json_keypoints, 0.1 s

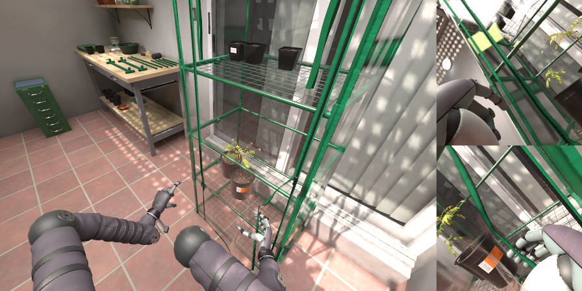R 536 -127 570, 77 61 -17, 62 -78 0, 95, tips 15 -9 140, 21 101 141, 4 101 140, -12 101 136, -27 100 122. L 703 228 547, 79 -36 -50, -46 21 -87, 82, tips 15 25 137, 15 -109 140, 7 -35 79, -9 -33 70, -22 -32 63. Camera 60 3 1356, 80 1 -60, 1 -100 0
{"right": {"points": [443.3, -201.0, 590.5, 500.2, -82.5, 570.0, 571.6, -172.4, 569.8], "thumb": [15.2, -8.9, 139.9], "index": [20.7, 100.8, 140.5], "middle": [3.9, 101.0, 140.4], "ring": [-12.5, 101.1, 135.6], "little": [-27.3, 100.2, 121.7]}, "left": {"points": [608.9, 270.6, 607.2, 680.1, 238.4, 502.8, 726.6, 216.9, 591.2], "thumb": [15.0, 24.9, 137.2], "index": [15.1, -109.0, 140.4], "middle": [6.6, -35.4, 79.5], "ring": [-8.8, -32.5, 70.3], "little": [-22.4, -32.0, 62.6]}}

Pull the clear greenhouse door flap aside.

{"right": {"points": [441.4, -201.4, 591.0, 503.4, -87.2, 570.3, 568.3, -173.5, 570.2], "thumb": [15.2, -6.8, 139.4], "index": [20.7, 95.8, 140.5], "middle": [3.9, 96.0, 140.4], "ring": [-12.5, 95.1, 135.6], "little": [-27.3, 98.2, 120.7]}, "left": {"points": [608.9, 270.7, 607.2, 680.2, 238.3, 503.1, 726.5, 216.9, 591.0], "thumb": [15.1, 24.5, 137.0], "index": [15.2, -109.2, 140.3], "middle": [6.6, -35.4, 79.6], "ring": [-8.8, -32.5, 70.4], "little": [-22.4, -32.0, 62.7]}}
